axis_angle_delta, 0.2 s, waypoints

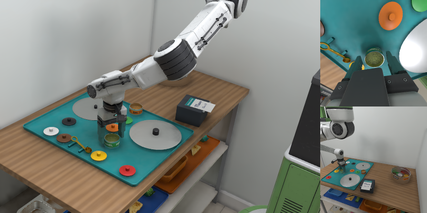R 563 298 45, 0 0 -100, -36 -93 0, 72. Base. Camera -203 1237 893, 45 -74 -50, -82 -56 10

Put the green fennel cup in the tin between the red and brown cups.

position: 0.0 0.0 0.0; gripper: 4.5
base: 0.0 0.0 0.0
